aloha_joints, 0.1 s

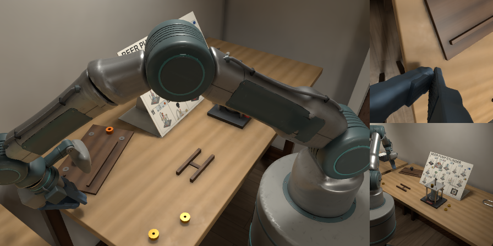R joints -49 52 73 -17 76 -109, 474 404 42, 0 -44 -90, -25 -87 42, 0. Torso joints 125. Base. Camera -65 611 695, 52 -58 -62, -75 -66 0
[-0.856, 0.908, 1.271, -0.298, 1.320, -1.904, 0.00, 0.125, 0.000, 0.000, 0.000]

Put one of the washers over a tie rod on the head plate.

[-0.771, 0.879, 1.286, -0.201, 1.246, -1.710, 0.00, 0.125, 0.000, 0.000, 0.000]
